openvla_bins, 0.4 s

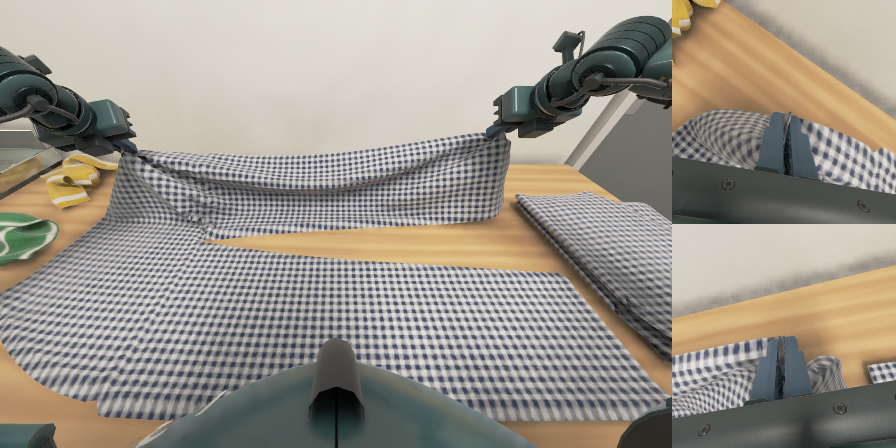R 333 -193 485, -1 1 100, 100 0 1, 5. L -433 -157 482, -19 6 98, 93 -32 20, 4. Base. Head 0 43. Camera 1201, 0 -73 -68

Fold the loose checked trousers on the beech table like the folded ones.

128 128 128 128 128 128 4 128 128 128 128 128 128 3 87 132 128 128 128
